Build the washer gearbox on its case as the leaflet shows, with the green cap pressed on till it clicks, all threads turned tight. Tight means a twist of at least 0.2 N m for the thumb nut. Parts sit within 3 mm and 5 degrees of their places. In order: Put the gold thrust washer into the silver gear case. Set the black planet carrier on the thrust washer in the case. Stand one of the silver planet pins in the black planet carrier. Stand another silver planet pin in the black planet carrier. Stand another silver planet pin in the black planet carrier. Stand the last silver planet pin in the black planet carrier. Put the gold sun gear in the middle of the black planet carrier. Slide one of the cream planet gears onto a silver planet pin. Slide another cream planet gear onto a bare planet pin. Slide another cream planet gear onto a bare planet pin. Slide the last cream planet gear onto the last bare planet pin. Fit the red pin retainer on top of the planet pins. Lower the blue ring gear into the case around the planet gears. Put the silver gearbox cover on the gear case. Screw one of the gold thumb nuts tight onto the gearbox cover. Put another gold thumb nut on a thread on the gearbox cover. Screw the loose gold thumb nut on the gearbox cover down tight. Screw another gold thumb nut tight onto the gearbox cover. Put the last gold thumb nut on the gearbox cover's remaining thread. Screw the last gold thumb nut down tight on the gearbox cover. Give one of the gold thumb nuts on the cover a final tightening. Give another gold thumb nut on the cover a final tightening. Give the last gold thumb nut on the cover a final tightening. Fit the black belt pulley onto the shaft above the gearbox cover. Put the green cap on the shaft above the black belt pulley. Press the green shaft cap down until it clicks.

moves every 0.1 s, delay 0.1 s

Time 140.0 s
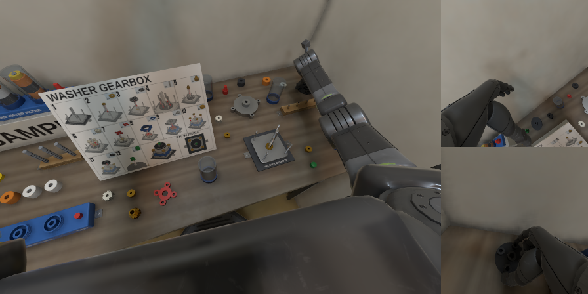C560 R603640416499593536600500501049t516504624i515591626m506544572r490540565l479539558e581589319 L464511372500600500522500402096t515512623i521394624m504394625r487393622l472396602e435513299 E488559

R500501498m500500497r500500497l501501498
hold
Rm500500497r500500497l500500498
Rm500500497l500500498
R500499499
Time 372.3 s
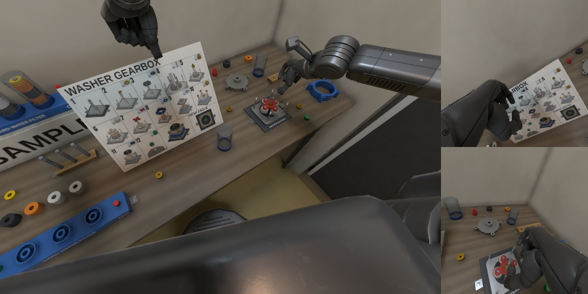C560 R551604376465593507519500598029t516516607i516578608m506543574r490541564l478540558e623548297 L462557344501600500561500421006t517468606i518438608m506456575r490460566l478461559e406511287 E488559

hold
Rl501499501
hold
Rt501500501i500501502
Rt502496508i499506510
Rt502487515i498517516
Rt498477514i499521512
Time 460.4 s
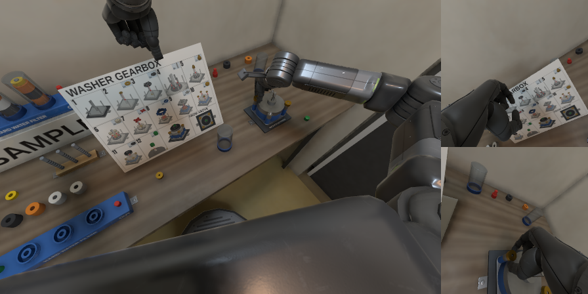C560 R537622379500600500497500600012t511529624i515566626m507545563r490543556l478541551e606565314 L462558344501600500561500421006t517468606i518438608m506456575r490460566l478461559e407511287 E488559

Rt502494500i500506499m500499504r500499502l501498502
Ri500506500m500500506r500498506l501498505
Rt503497500i500503500m499500506r500499504l501498505
Rm499500506r501497504
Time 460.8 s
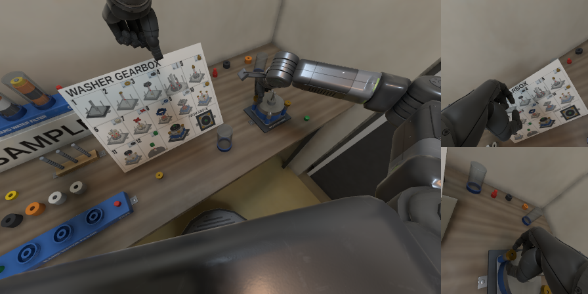C560 R537622379500600500497500600021t513523624i515572625m507544568r490541560l479539555e606565314 L462558344501600500561500421006t517468606i518438608m506456575r490460566l478461559e406511287 E488559

Rm500499505r500498504l500500502
Rl500500502
R499492499m500500502r500500502
R499482499r500501502l500500502
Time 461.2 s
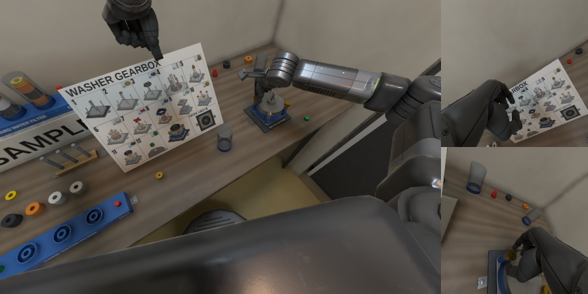C560 R537622379500600500497500600021t515522624i515572625m506543573r490539564l479539557e606565314 L462558344501600500561500421006t517468606i518438608m506456575r490460566l478461559e406511287 E488559

R494474495501498500500
R487472488500495500500
R473477477500490500500
R460486466500485500500
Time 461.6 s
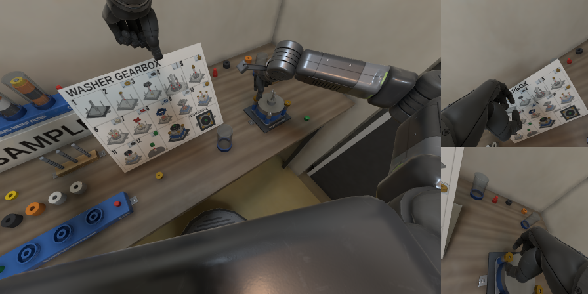C560 R534613377500600500493500600021t515522624i515572625m506544574r490540566l478539559e606562315 L462558344501600500561500421006t517468606i518438608m506456575r490460566l478461559e406511287 E488559

R449493457500480500500e486499511
R443495453500478500500e481500514
R442495451500477500500e477501516
R441496450500477500500e471503518
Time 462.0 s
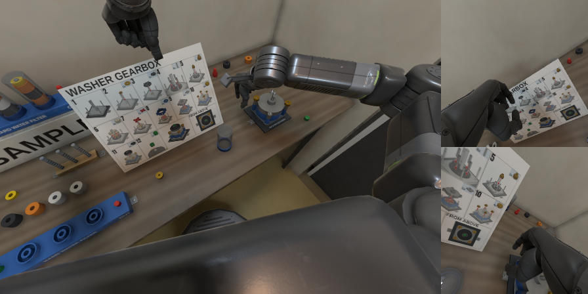C560 R515610361500600500468500595021t515522624i515572625m506544574r490540566l478539559e602562318 L462558344501600500561500421006t517468606i518438608m506456575r490460566l478461559e406511287 E488559

R441498450500477500500e465503520
R441498451500477500500
R442504451499477500500
R443511452499478500500
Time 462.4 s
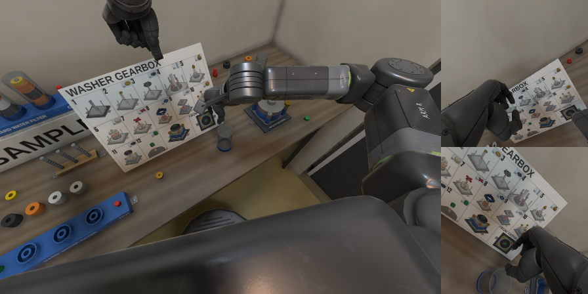C560 R496610344500600501444500583021t515522624i515572625m506544574r490540566l478539559e589563326 L462558344501600500561500421006t517468606i518438608m506456575r490460566l478461559e407511287 E488559

R445521452500479500500
R446527453500479500500e450519509
R447529454500479501500e450519505
R447529455500479501500
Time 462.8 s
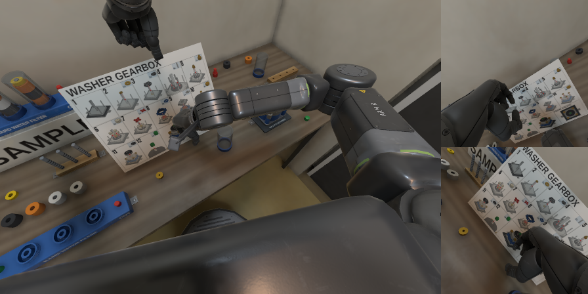C560 R475616326501600500423500564021t515522624i515572625m506544574r490540566l478539559e571569330 L462558344501600500561500421006t517468606i518438608m506456575r490460566l478461559e407511287 E488559

R450528457500480501500
R453526460500482500500
R462521467500485500500
R472516475500489501500
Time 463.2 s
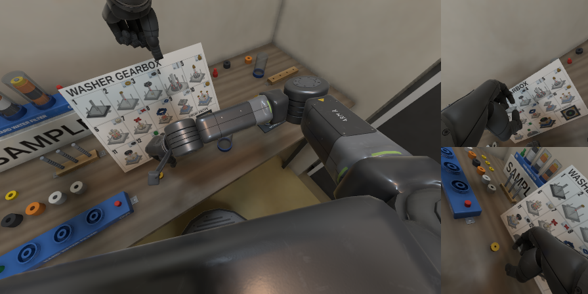C560 R456627310500600500409500541021t515522624i515572625m506544574r490540566l478539559e552577330 L462558344501600500561500421006t517468606i518438608m506456575r490460566l478461559e407511287 E488559

R483509485500493501500e483504497
hold
hold
R501499499
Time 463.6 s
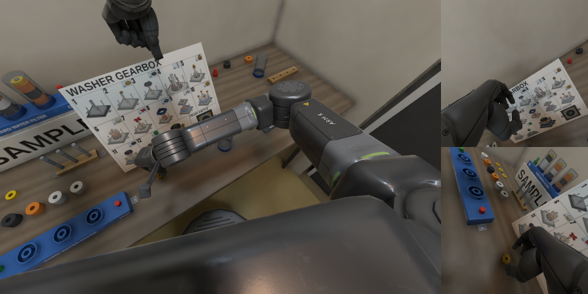C560 R448632303500600500405500531021t515522624i515572625m506544574r490540566l478539559e543579328 L462558344501600500561500421006t517468606i518438608m506456575r490460566l478461559e407511287 E488559

R501499499
hold
hold
R502499500
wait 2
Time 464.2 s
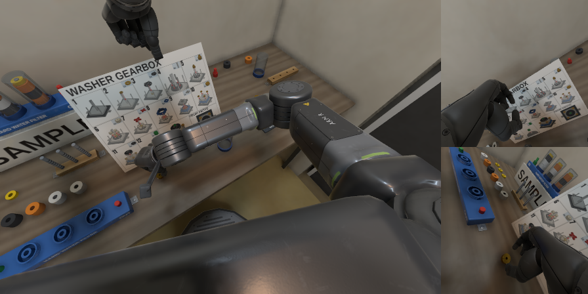C560 R448632303500600500405500531021t515522624i515572625m506544574r490540566l478539559e544579328 L462558344501600500561500421006t517468606i518438608m506456575r490460566l478461559e407511287 E488559

hold
R501504499
R501509499
R501514499
R501515500
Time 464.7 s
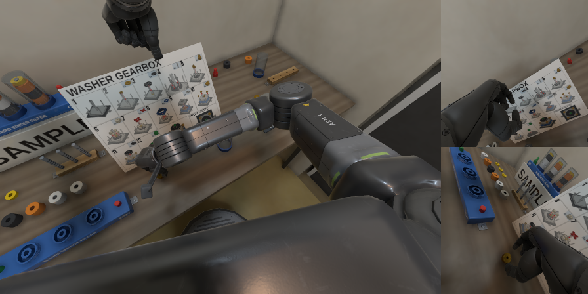C560 R448634303500600500405500531021t515522624i515572625m506544574r490540566l478539559e544580328 L462558344501600500561500421006t517468606i518438608m506456575r490460566l478461559e407511287 E488559

R501514499
R501510499
R501505499
hold
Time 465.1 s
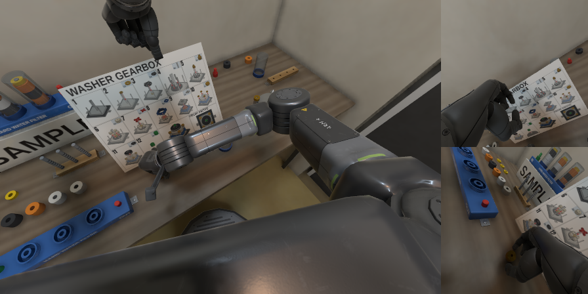C560 R448639303500600500405500531021t515522624i515572625m506544574r490540566l478539559e544583326 L462558344501600500561500421006t517468606i518438608m506456575r490460566l478461559e407511287 E488559

hold
hold
Rt500502501i500497500
Rt500504501i500495500
Rt500504500i500495500
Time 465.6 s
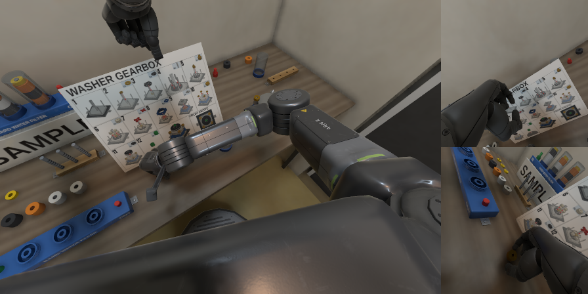C560 R448640303500600500405500531019t515523624i515571625m506544574r490540566l478539559e544584326 L462558344501600500561500421006t517468606i518438608m506456575r490460566l478461559e407511287 E488559

Rt500506500i500495500
Rt500505500i500495500
Rt500505500i500495500
Rt500502499i500497499
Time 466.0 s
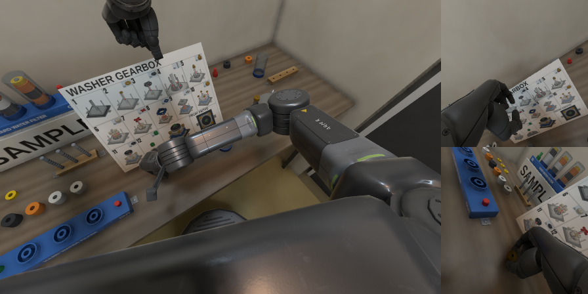C560 R448640303500600500405500531011t515528625i515566626m506544574r490540566l478539559e544584326 L462558344501600500561500421006t517468606i518438608m506456575r490460566l478461559e407511287 E488559

Rt501506498i501494498m500500498r500500498l501501498
Rm500500497r500500497
Rt501507499i501494499m500500497r500500497l501500497
Rt500506499m500500497r500500497l500500498
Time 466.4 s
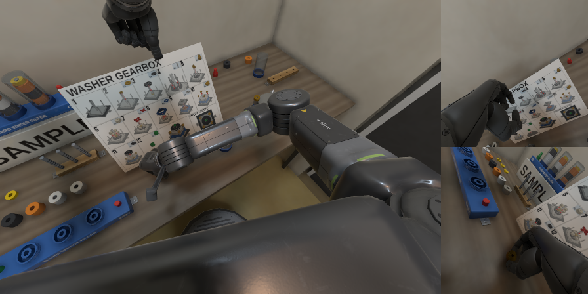C560 R449640303500600500405500531010t515529624i516565625m506544572r490540564l479540558e544583326 L462558344501600500561500421006t517468606i518438608m506456575r490460566l478461559e407511287 E488559

Rm500500497r500500497l500500498
Rm500500497l500501498
hold
R501494500m500500498r500501499l500501499
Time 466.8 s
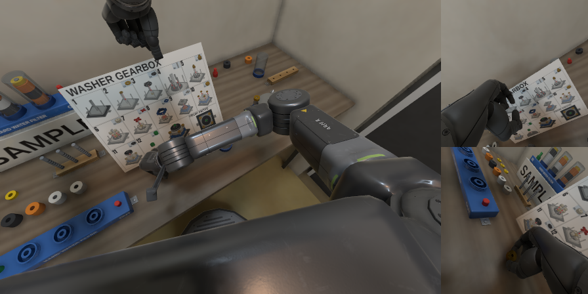C560 R448640303500600500405500531010t515529625i516565626m506544568r490540560l479540555e544584326 L462558344501600500561500421006t517468606i518438608m506456575r490460566l478461559e407511287 E488559

R502485501
R509476507500499500500
R520472514500498500500e522477510
R533470525500498500500e538471512
